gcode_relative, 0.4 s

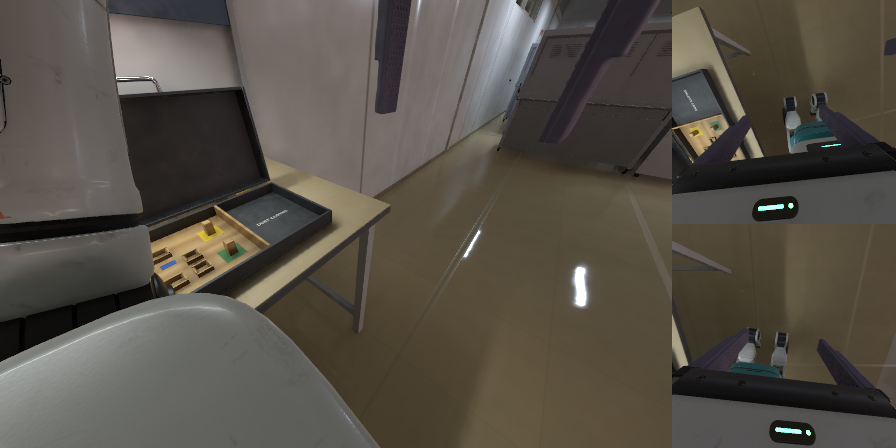R 427 -110 1124, 0 0 -100, 0 -100 0, 128. L 338 157 1155, 0 0 -100, 0 -100 0, 128. Base. Head 49 36. Camera 129 66 1184, 54 61 -58, 75 -66 0

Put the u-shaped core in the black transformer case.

M100 (base) -127.9 0.0 0.0
